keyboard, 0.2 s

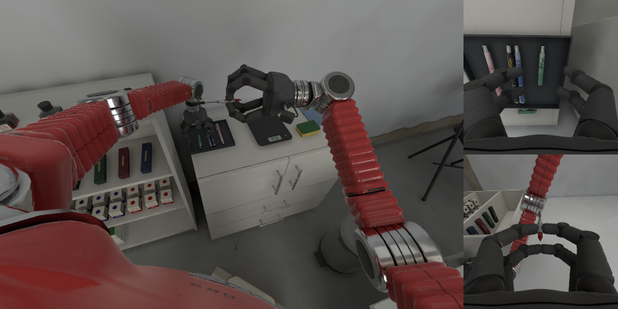R -16 265 384, -100 0 -4, 0 -100 1, 2, tips 18 -9 130, 18 9 131, -18 6 129, -18 -6 129. L -146 645 643, 0 100 0, -97 0 -25, 63, tips 19 44 146, 18 -35 137, -18 -35 137, -18 36 138. Camera 1490, 0 77 63, 100 0 0

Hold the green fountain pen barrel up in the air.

R> x2 L> x15 thumb 0 -6 -8 index 0 7 -1 middle 0 7 -1 ring 0 -8 -2
